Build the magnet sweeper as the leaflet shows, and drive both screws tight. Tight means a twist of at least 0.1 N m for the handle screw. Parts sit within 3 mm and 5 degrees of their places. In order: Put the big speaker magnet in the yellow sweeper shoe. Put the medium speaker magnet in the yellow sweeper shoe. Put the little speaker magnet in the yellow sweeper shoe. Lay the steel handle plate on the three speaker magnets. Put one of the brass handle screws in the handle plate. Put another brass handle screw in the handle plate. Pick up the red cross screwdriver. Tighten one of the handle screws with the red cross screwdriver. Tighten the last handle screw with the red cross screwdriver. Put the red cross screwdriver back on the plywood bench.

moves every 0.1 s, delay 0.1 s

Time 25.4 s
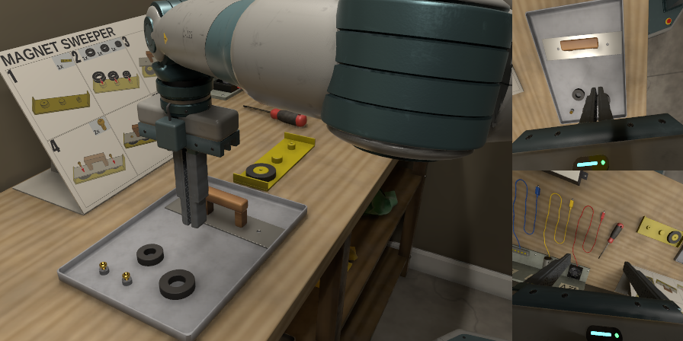C529 R508560553500600500468500405128e590510570 L478602395500600500587500451000e524524324

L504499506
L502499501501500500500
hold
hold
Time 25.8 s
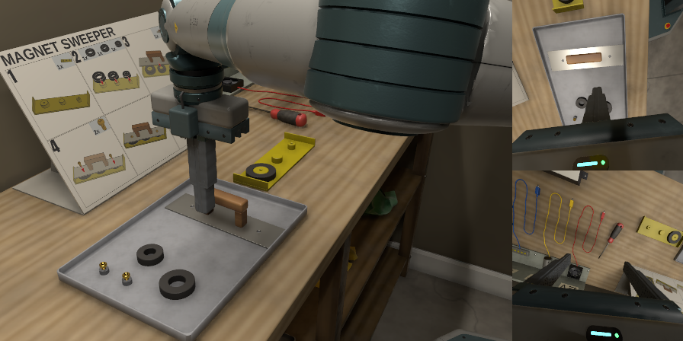C529 R508560552500600500468500405128e590510570 L480601400500600499587500451000e523523327

L499499495500500500540
L496499486500500500540
L489501469500500500540
L483503454500500500530
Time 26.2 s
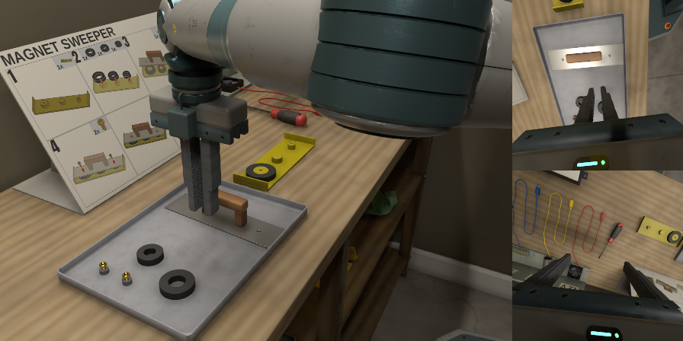C529 R508560553500600500468500405128e590510570 L480601399500600500587500451031e523523326

L481510448e512513476
L483517453e510513480
L488521466e506513487
L493521480e502510494
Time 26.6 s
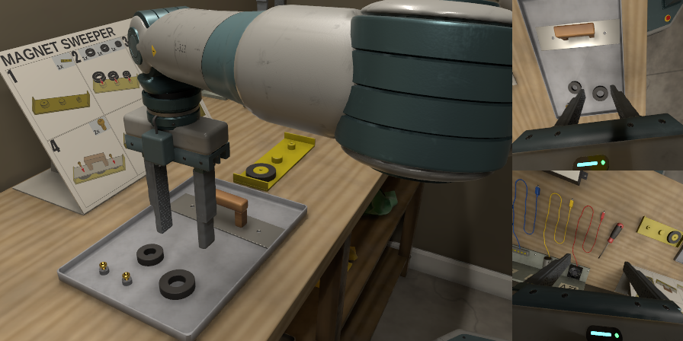C529 R508560552500600500468500405128e590510570 L474604384500600500587500451061e527527318

L497515491
L499509497
L501504499
hold
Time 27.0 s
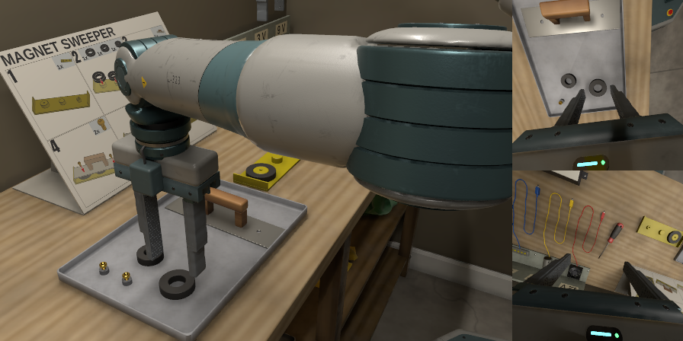C529 R508560553500600500468500405128e590510570 L472610379500600500587500451061e528530316

hold
hold
hold
L501503499500499500500
L500509498
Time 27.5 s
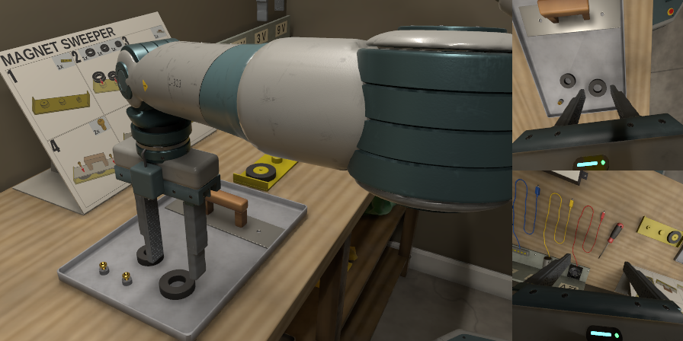C529 R508560552500600500468500405128e590510570 L472611379500600500587500451061e528530316

L500517498
L501522499
L501519500
L501513500
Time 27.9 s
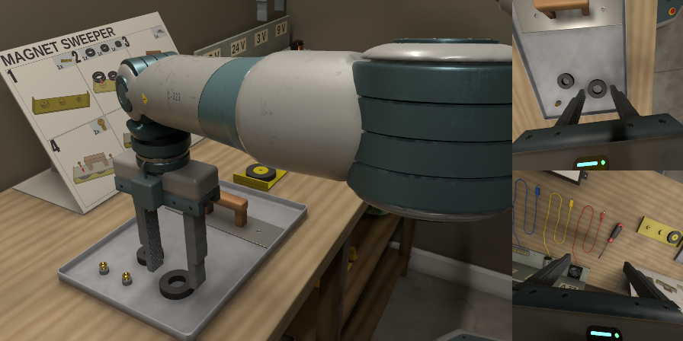C529 R508560552500600500468500405128e590510570 L472615378500600500588500452061e528532316

L501506500500500501500
hold
hold
hold
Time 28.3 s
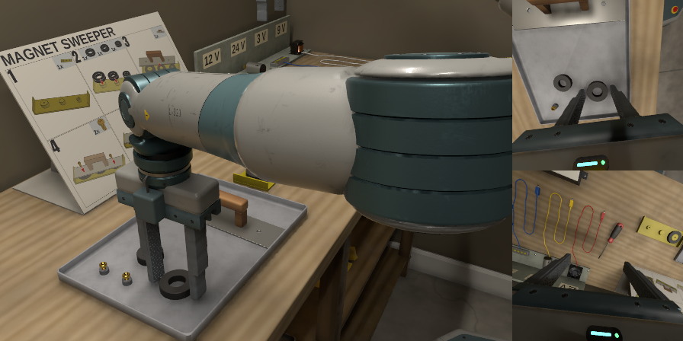C529 R508560552500600500468500405128e590510570 L472619378500600500588500452061e528534316

L501499500500500500460
L501499500500500500460
L501499500500500500460
L501499500500500500490
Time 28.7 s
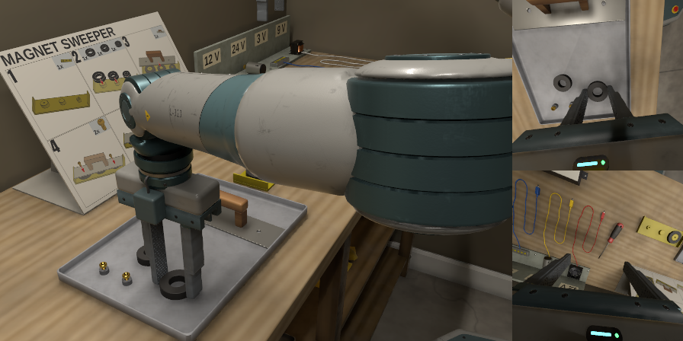C529 R508560552500600500468500405128e590510570 L472619378500600500588500452048e528534316

L501498501500500500490
L501492501500500500490
L502483502
L504466507e500485504
L508454516e499478508
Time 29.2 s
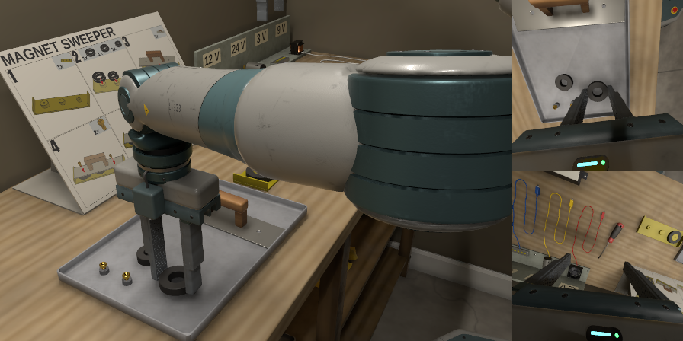C529 R508560552500600500468500405128e590510570 L472616378500600500588500452048e528533316

L514454534
L522463552
L527477568e480482539
L531487577e476484548
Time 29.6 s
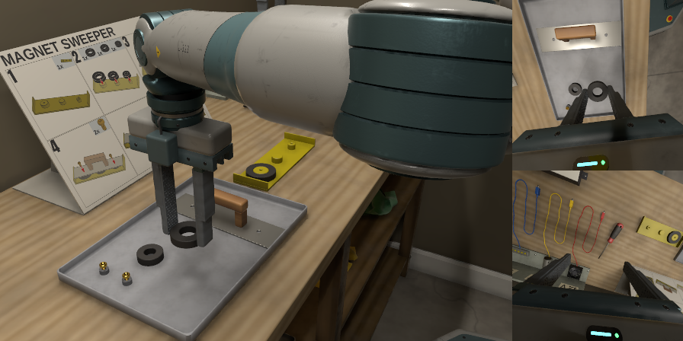C529 R508560552500600500468500405128e590510570 L476603390500600500588500452048e527526319

L534495582e475486554
L535498583e475488560
L535499584e477490564
L535498584e479491568
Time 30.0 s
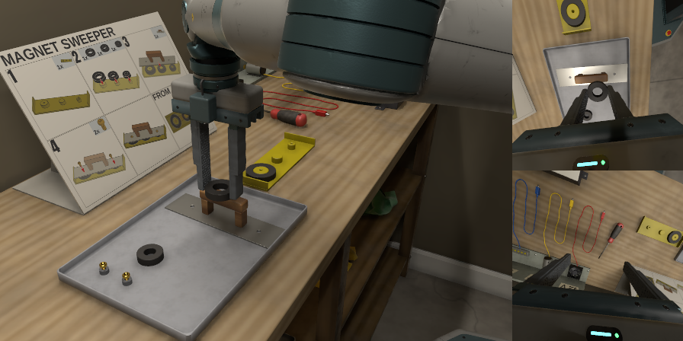C529 R508560553500600500468500405128e590510570 L486601416500600499588500452048e519521336

L535499584e482492572
L535499584e486493574
L534499582e489497576
L533500579e493499575
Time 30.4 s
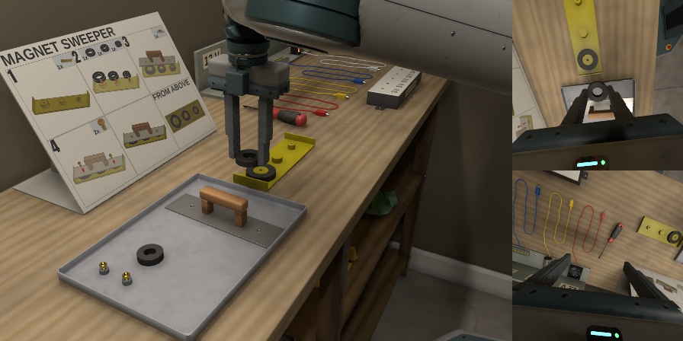C529 R508560553500600500468500405128e590510570 L497601444500600499588500452048e513517359

L530505572e496503570
L527511563e499506563
L521517548e499512549
L515521533e499514535
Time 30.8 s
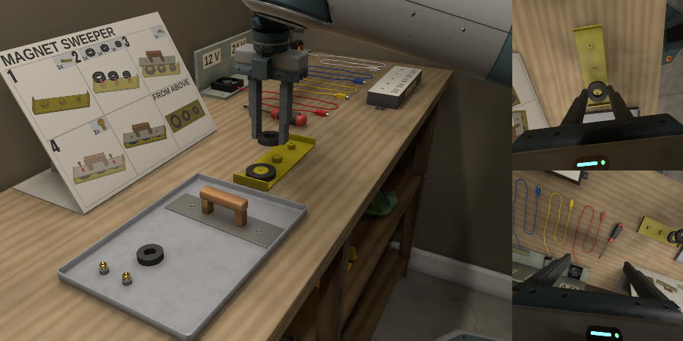C529 R508560553500600500468500405128e590510570 L507604467500600499588500452048e511517382

L509522520e498515522
L505520511e498514514
L503516505e498512508
L502512502e498510504
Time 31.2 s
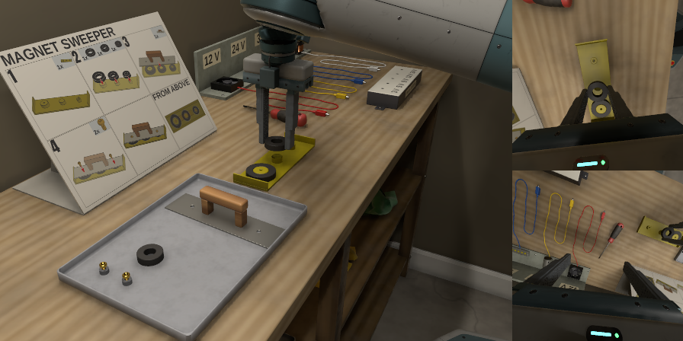C529 R508560553500600500468500405128e590510570 L509611474500600500588500452048e511521391

L501507500e499506503
hold
L501501499
hold
